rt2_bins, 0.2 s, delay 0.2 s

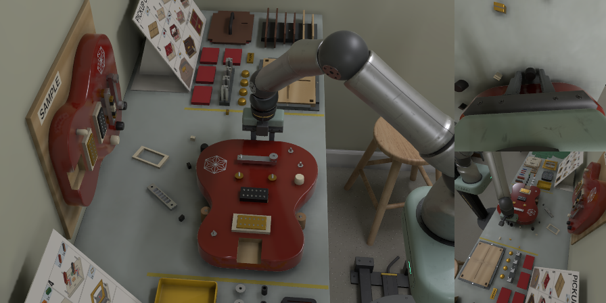R 499 -292 17, 0 0 -100, -100 0 0, 36. Base. Camera 458 931 1207, 8 -70 -70, -100 -10 -2

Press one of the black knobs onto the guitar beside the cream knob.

0 128 128 128 128 128 128 254 128 128 128
